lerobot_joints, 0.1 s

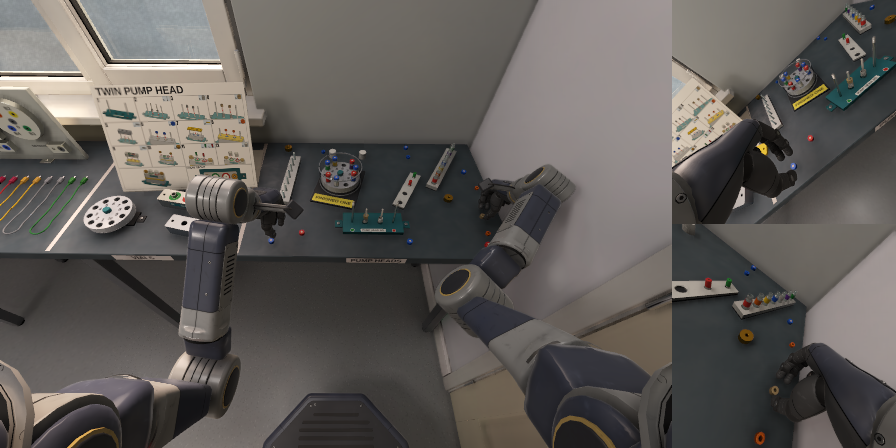R joints 8 48 39 56 -8 -65 -36, 629 -429 31, 0 0 -100, 99 -14 0, 24, tips 15 27 125, 23 66 126, 6 66 125, -10 40 66, -22 39 60. L joints 0 24 -9 110 3 -96 2, 495 141 129, -1 0 -100, -99 14 1, 20, tips 15 -29 125, 24 -64 126, 7 -64 125, -10 -41 66, -21 -39 60. Torso joints 581. Base. Head 0 52. Camera 109 0 635, 61 0 -79, 0 -100 0
{"right_j1.pos": 8.4, "right_j2.pos": 48.2, "right_j3.pos": 39.2, "right_j4.pos": 56.2, "right_j5.pos": -7.7, "right_j6.pos": -65.2, "right_j7.pos": -35.5, "right_grip.pos": 25, "right_thumb_x.pos": 14.6, "right_thumb_y.pos": 27.2, "right_thumb_z.pos": 125.0, "right_index_x.pos": 23.2, "right_index_y.pos": 66.2, "right_index_z.pos": 126.0, "right_middle_x.pos": 6.2, "right_middle_y.pos": 66.1, "right_middle_z.pos": 125.5, "right_ring_x.pos": -9.6, "right_ring_y.pos": 40.4, "right_ring_z.pos": 66.4, "right_little_x.pos": -21.6, "right_little_y.pos": 38.6, "right_little_z.pos": 59.8, "left_j1.pos": 0.3, "left_j2.pos": 23.7, "left_j3.pos": -9.0, "left_j4.pos": 109.8, "left_j5.pos": 2.9, "left_j6.pos": -96.5, "left_j7.pos": 2.5, "left_grip.pos": 21, "left_thumb_x.pos": 15.3, "left_thumb_y.pos": -29.0, "left_thumb_z.pos": 124.6, "left_index_x.pos": 24.3, "left_index_y.pos": -63.8, "left_index_z.pos": 125.5, "left_middle_x.pos": 6.7, "left_middle_y.pos": -64.2, "left_middle_z.pos": 125.2, "left_ring_x.pos": -9.7, "left_ring_y.pos": -40.6, "left_ring_z.pos": 66.4, "left_little_x.pos": -21.0, "left_little_y.pos": -39.4, "left_little_z.pos": 59.8, "t1.pos": 580.9, "forward.pos": 0.0, "left.pos": 0.0, "turn_left.pos": 0.0, "pan.pos": 0.1, "tilt.pos": 51.9}

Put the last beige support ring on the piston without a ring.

{"right_j1.pos": 8.7, "right_j2.pos": 47.3, "right_j3.pos": 39.4, "right_j4.pos": 54.5, "right_j5.pos": -7.1, "right_j6.pos": -62.8, "right_j7.pos": -36.0, "right_grip.pos": 25, "right_thumb_x.pos": 14.7, "right_thumb_y.pos": 27.1, "right_thumb_z.pos": 125.0, "right_index_x.pos": 23.2, "right_index_y.pos": 66.2, "right_index_z.pos": 126.0, "right_middle_x.pos": 6.2, "right_middle_y.pos": 66.1, "right_middle_z.pos": 125.5, "right_ring_x.pos": -9.6, "right_ring_y.pos": 40.4, "right_ring_z.pos": 66.5, "right_little_x.pos": -21.5, "right_little_y.pos": 38.6, "right_little_z.pos": 59.8, "left_j1.pos": 0.3, "left_j2.pos": 23.7, "left_j3.pos": -9.0, "left_j4.pos": 109.8, "left_j5.pos": 2.9, "left_j6.pos": -96.5, "left_j7.pos": 2.5, "left_grip.pos": 21, "left_thumb_x.pos": 15.4, "left_thumb_y.pos": -29.2, "left_thumb_z.pos": 124.7, "left_index_x.pos": 24.3, "left_index_y.pos": -63.8, "left_index_z.pos": 125.5, "left_middle_x.pos": 6.6, "left_middle_y.pos": -64.2, "left_middle_z.pos": 125.2, "left_ring_x.pos": -9.8, "left_ring_y.pos": -40.6, "left_ring_z.pos": 66.4, "left_little_x.pos": -20.8, "left_little_y.pos": -39.5, "left_little_z.pos": 59.9, "t1.pos": 580.9, "forward.pos": 0.2, "left.pos": 0.2, "turn_left.pos": 0.0, "pan.pos": 0.1, "tilt.pos": 51.9}
